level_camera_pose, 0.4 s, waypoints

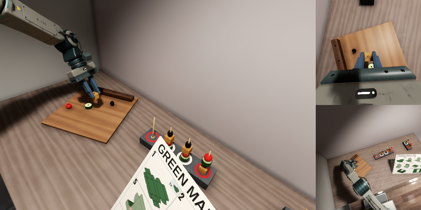R -237 441 631, 43 87 -24, -49 0 -87, 23. Base. Camera 547, 5 61 79, 100 -8 0
R441610408543587476451500413023 B500500500

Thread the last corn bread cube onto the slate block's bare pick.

R461602395542587473446500416022
